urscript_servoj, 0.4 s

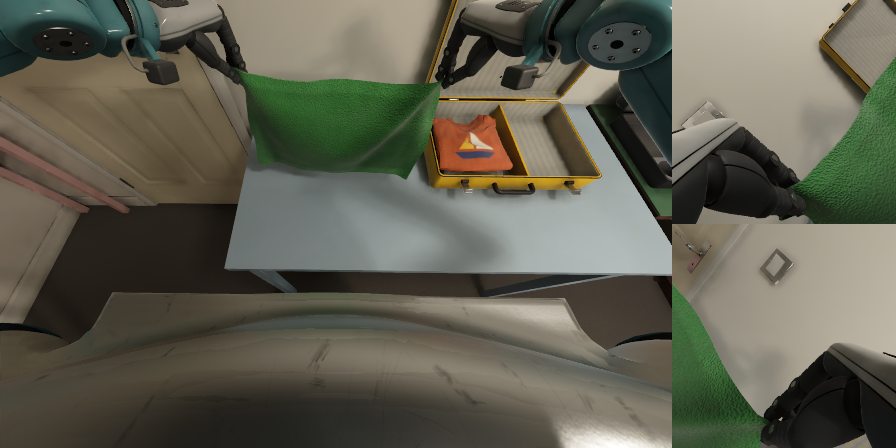R joints 64 54 -42 126 51 -70 36, 522 -183 307, 31 14 -94, 86 39 34, 0, tips 15 36 125, 21 50 126, 5 45 124. L joints 100 63 -86 125 55 -52 50, 523 179 308, 30 -15 -94, -85 40 -34, 0, tips 16 -40 126, 23 -54 127, 4 -48 126. Torso joints 302. Base. Head 1 66. Camera 130 1 554, 41 1 -91, 1 -100 0
servoj([1.1126, 0.9401, -0.7293, 2.2021, 0.8979, -1.2280, 0.6341]) # right
rq_move(255) # right
set_thumb([0.015, 0.036, 0.125]) # right
set_index([0.021, 0.050, 0.126]) # right
set_middle([0.005, 0.045, 0.124]) # right
servoj([1.7512, 1.0990, -1.4977, 2.1886, 0.9587, -0.9038, 0.8757]) # left
rq_move(255) # left
set_thumb([0.016, -0.040, 0.126]) # left
set_index([0.023, -0.054, 0.127]) # left
set_middle([0.004, -0.048, 0.126]) # left
set_torso([0.302])
set_base([0.000, 0.000, 0.0000])
set_head([0.0126, 1.1528])

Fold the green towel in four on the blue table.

servoj([1.1130, 0.9441, -0.7266, 2.2144, 0.8977, -1.2330, 0.6410]) # right
set_thumb([0.017, 0.054, 0.119]) # right
set_index([0.020, 0.038, 0.121]) # right
set_middle([0.005, 0.044, 0.123]) # right
servoj([1.7534, 1.1066, -1.4954, 2.2008, 0.9578, -0.9070, 0.8798]) # left
rq_move(254) # left
set_thumb([0.016, -0.060, 0.119]) # left
set_index([0.020, -0.040, 0.121]) # left
set_middle([0.005, -0.043, 0.123]) # left
set_base([-0.006, 0.001, 0.0000])
set_head([0.0092, 1.1532])
